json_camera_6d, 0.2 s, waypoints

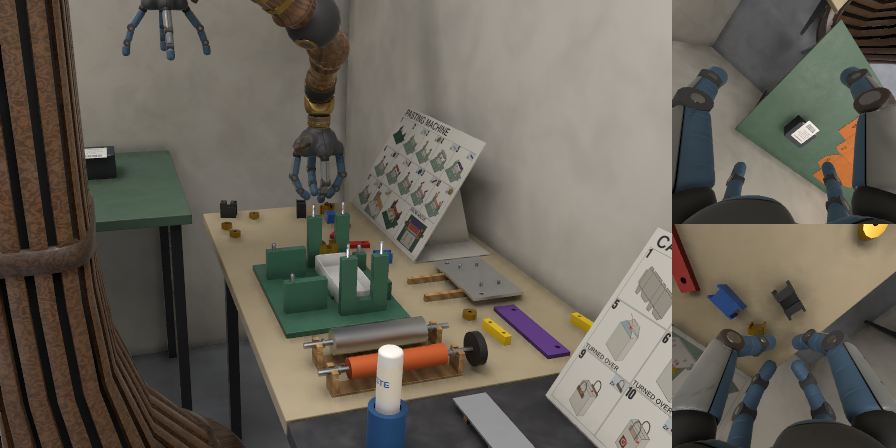R -49 -84 1813, -3 94 34, -30 -34 89, 40, tips 0 -30 179, 29 0 179, 0 30 179, -30 0 179. L -473 -489 1899, -3 94 35, 31 34 -89, 195, tips 0 110 179, 110 0 179, 0 -110 179, -110 0 179. Base. Camera 605, 2 -94 -35
{"right": {"position": [-0.049, -0.084, 1.813], "rotation": [-0.952, 0.080, -0.295, -0.305, -0.336, 0.891], "gripper": 0.040, "thumb": [0.000, -0.030, 0.179], "index": [0.029, 0.000, 0.179], "middle": [0.000, 0.030, 0.179], "ring": [-0.030, 0.000, 0.179]}, "left": {"position": [-0.473, -0.489, 1.899], "rotation": [0.952, -0.085, 0.296, 0.306, 0.340, -0.889], "gripper": 0.195, "thumb": [0.000, 0.110, 0.179], "index": [0.110, 0.000, 0.179], "middle": [0.000, -0.110, 0.179], "ring": [-0.110, 0.000, 0.179]}, "base": [0.000, 0.000, 0.000]}

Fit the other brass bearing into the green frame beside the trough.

{"right": {"position": [-0.046, -0.076, 1.815], "rotation": [-0.952, 0.082, -0.295, -0.305, -0.347, 0.887], "gripper": 0.040, "thumb": [0.000, -0.030, 0.179], "index": [0.030, 0.000, 0.179], "middle": [0.000, 0.030, 0.179], "ring": [-0.030, 0.000, 0.179]}, "left": {"position": [-0.474, -0.489, 1.899], "rotation": [0.951, -0.084, 0.296, 0.307, 0.340, -0.889], "gripper": 0.195, "thumb": [0.000, 0.110, 0.179], "index": [0.110, 0.000, 0.179], "middle": [0.000, -0.110, 0.179], "ring": [-0.110, 0.000, 0.179]}, "base": [0.000, 0.000, 0.000]}
